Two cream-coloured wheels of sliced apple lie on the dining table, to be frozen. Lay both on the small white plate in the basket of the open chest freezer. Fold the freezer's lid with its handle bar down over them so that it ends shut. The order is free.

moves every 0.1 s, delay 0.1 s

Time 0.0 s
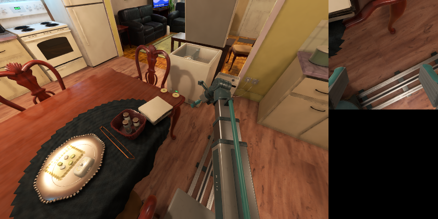C546 R556637398474589537584503554096e568592353

hold
R496500506
R491500515501500500500
R482501529502499500500
R475502542503500501500
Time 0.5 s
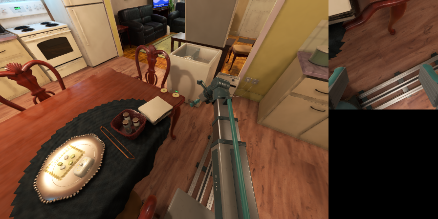C546 R554637402474589538584502554096e566592357

R468503552503500501500
R465504558504501502500
R463504560505502502500
R463504561505503502500
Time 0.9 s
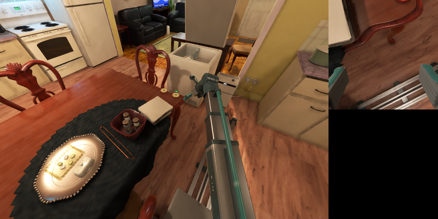C546 R544638418473587541584501553096e560593368

R463505561506503502500
R463506561506504502500
R464507561506505502500
R464508561506505503500
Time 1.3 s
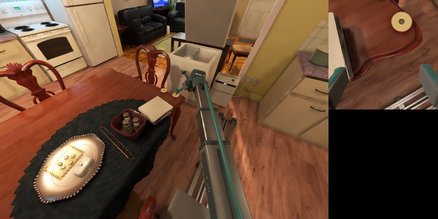C546 R532639438473584547587500550096e549595385

R464510561506505503500
R464512561506505503500
R464514560505505502500
R465517559505505502500
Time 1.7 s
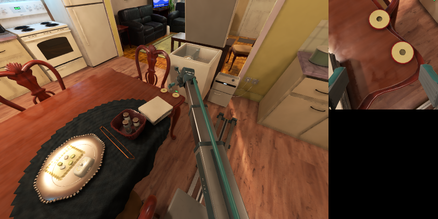C546 R518644461473579555590500544096e536601405

R466520559505505502500
R467523558505505503500
R469527554504504502500
R472530549504503502500
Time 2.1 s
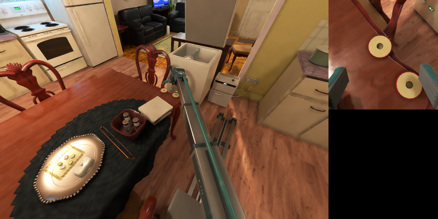C546 R507651481475576560592500539096e525609422

R478531539503502501500
R484529528
R492522517
R496513508
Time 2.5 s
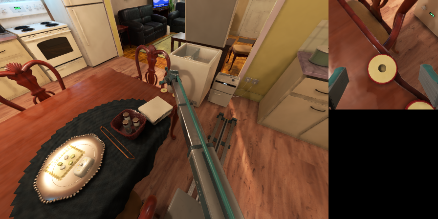C546 R501661492475574562593500537096e519619431

hold
hold
hold
R498508502
R497517504
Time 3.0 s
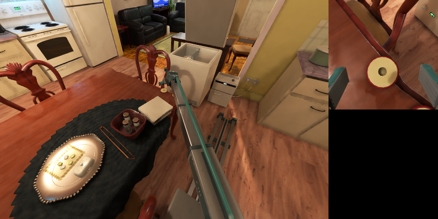C546 R501662492475574563593500537096e519620432

R495527506
R495532506
R496533505
R497531504
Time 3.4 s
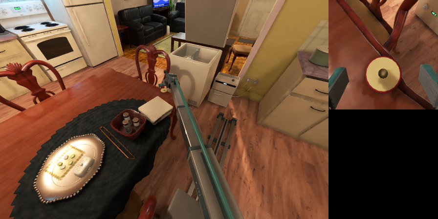C546 R499670494475574563593500537096e517629434

R498528503
R498523502
R499518500
R499514500
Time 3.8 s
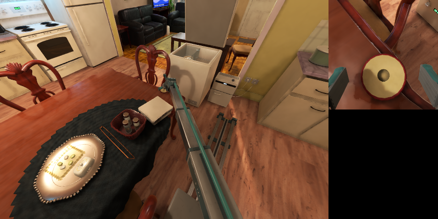C546 R499680495475574563593500537096e517636435

R500508500
R500504500
hold
R500500500500500500472
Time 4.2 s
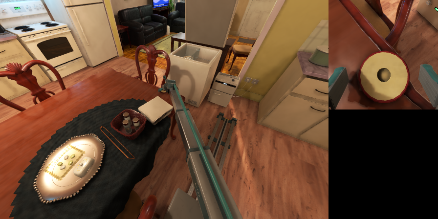C546 R498682495475574563593500537096e517638435

R500500500
hold
hold
hold
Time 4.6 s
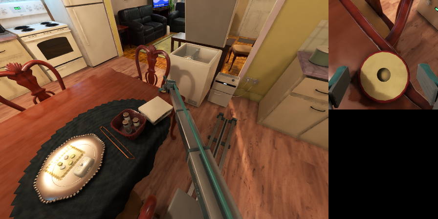C546 R498682495475574563593500537081e517638435

hold
hold
hold
hold
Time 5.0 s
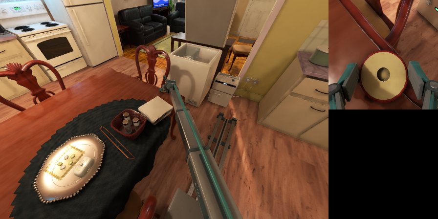C546 R498682495475574563593500537070e517638435

R503491500500500500497
R507480499
R519466498500502500500
R532460497499503500500
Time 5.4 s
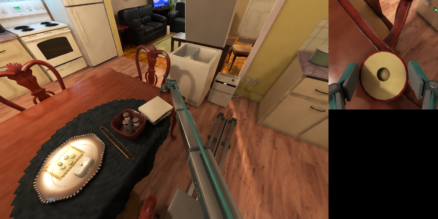C546 R501677495475574563593500537070e519633435

R545460496499504500500
R554463496499505500500
R559468495499505500500
R563472495499506499500
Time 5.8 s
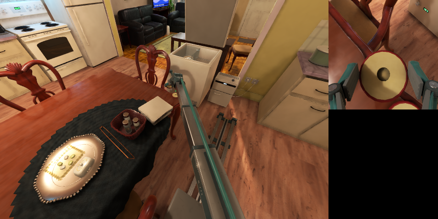C546 R517664494478575563595500532070e532622433

R565477495499506499500
R566481494499506499500
R567485494499506500500
R567488494499506500500
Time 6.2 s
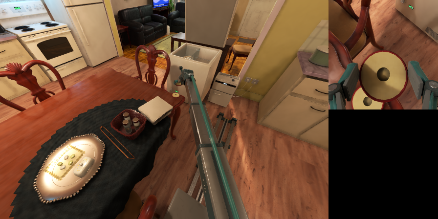C546 R539657492483575563597500526070e548615431

R568491495499507500500
R568492495499507499500
R568493494498507499500
R569494494498507499500
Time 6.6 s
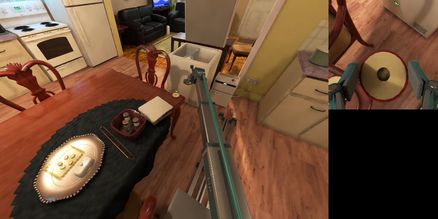C546 R561655490488576563598500518070e566612429

R569495494499507500500
R569495495499507500500
R569496495499507500500
R568497495499507500500
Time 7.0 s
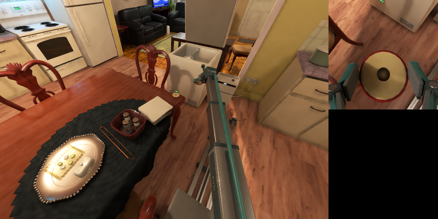C546 R582653488493577563599500511070e580611428

R561498495499506500500
R551499495500505500500
R534499497
R517500498500502499500
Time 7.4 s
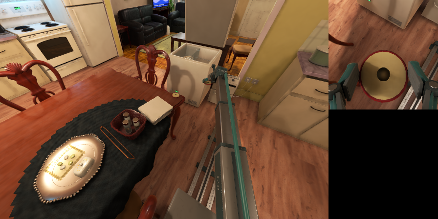C546 R602652487497578563600501505070e598610427

hold
hold
R500500500
hold
hold
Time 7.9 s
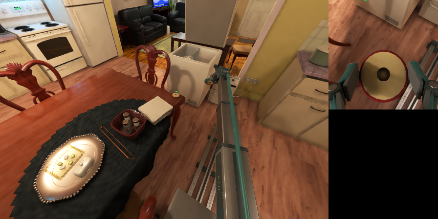C546 R604652487498578563600500504070e599610427

B503500501
B506500503
B509500504
B512500505
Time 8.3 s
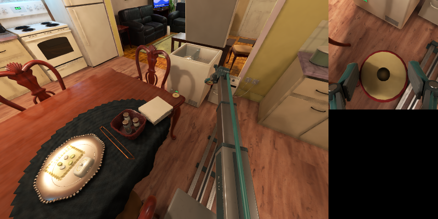C546 R604652487498578563600500504070e599610427

B515500506
B518500508
B521500509
B524499511
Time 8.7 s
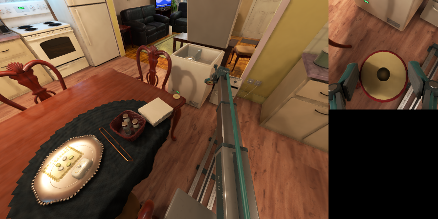C546 R604652487498578563600500504070e599610428

B527499512
B530499513
B533498514
B535498515
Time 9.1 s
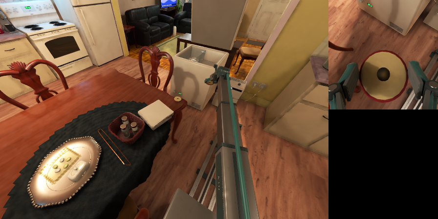C546 R604652487498578563600500504070e599609429

B538498516
B541497517
B544496519
B547495520
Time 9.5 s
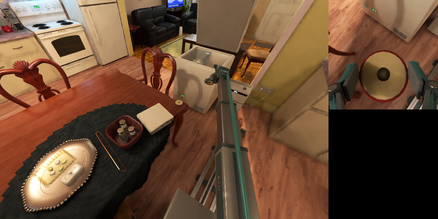C546 R604652487498578563600500504070e599610427

B549494521
B552493521
B554492522
B556490523
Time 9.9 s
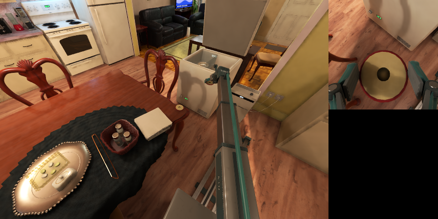C546 R604652487498578563600500504070e599610427

B558489524
B560488525
B562486525
B564484526
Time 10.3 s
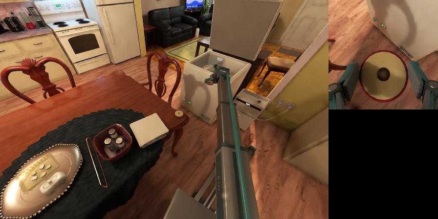C546 R604652487498578563600500504070e600610430

B565483527
B566481527
B567479528
B568478528
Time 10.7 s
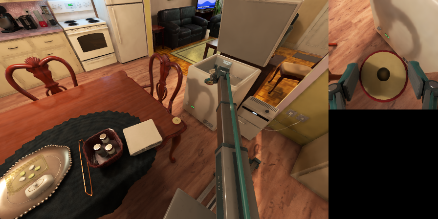C546 R604652487498578563600500504070e600609430

B569475528
B569473529
B569472529
B569470529
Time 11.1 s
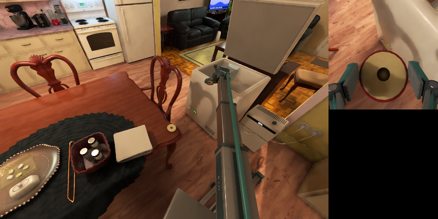C546 R604652487498578563600500504070e600610430

B569468530
B569467530
B568465529
B566463529
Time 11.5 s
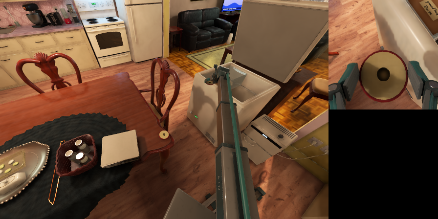C546 R604652487498578563600500504070e601609429

B565463529
B564462529
B563460529
B561459529
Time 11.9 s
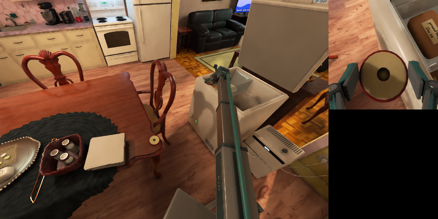C546 R604653487498578563600500504070e601610429

B559458528
B557458528
B555458527
B553458527
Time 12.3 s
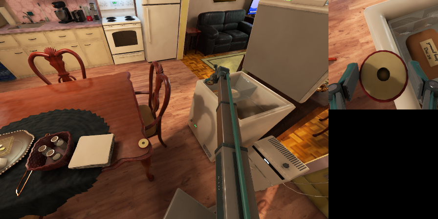C546 R604652487498578563600500504070e600610429

B551458526
B548457526
B546458525
B544459524
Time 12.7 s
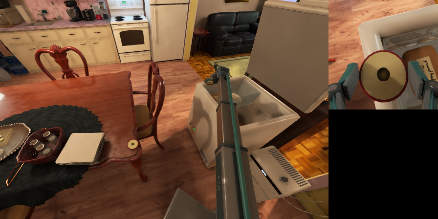C546 R604653487498578563600500504070e599610427

B541459523
B539461522
B536462522
B533463521
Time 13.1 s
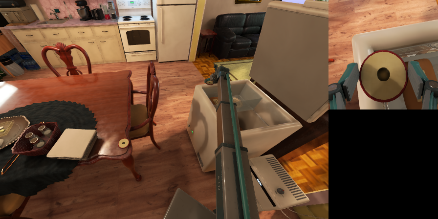C546 R604652487498578563600500504070e600610427

B532465520
B530466518
B527467517
B524469517
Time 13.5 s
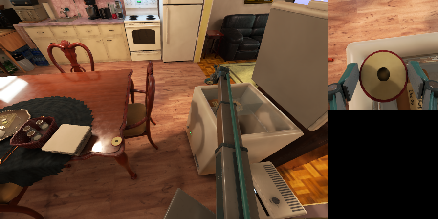C546 R604653487498578563600500504070e599610426

B522472516
B521474514
B518475513
B516477512
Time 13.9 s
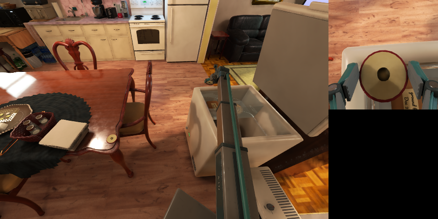C546 R604653487498578563600500504070e600610427

B515480511
B513483509
B510485508
B506490507
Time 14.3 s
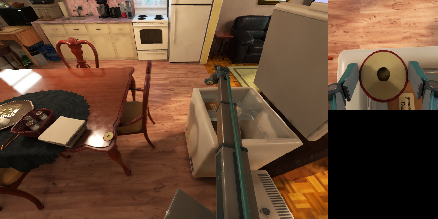C546 R604653487498578563600500504070e599610427

B503496505
B500500504
hold
B500501502
